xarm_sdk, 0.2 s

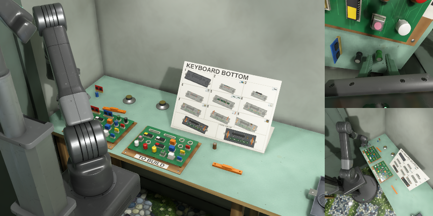R 391 415 30, -10 28 -96, -94 -33 0, 30. Base. Camera -631 -663 1039, 72 40 -57, 47 -88 -2
arm.set_servo_cartesian([391.0, 415.3, 30.3, 180.0, 17.0, -70.8])
arm.set_gripper_position(230)
base.move(0.0, 0.0, 0.0)

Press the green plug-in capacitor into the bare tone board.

arm.set_servo_cartesian([391.3, 415.2, 23.4, 180.0, 17.0, -70.8])
base.move(0.1, 0.0, 0.0)
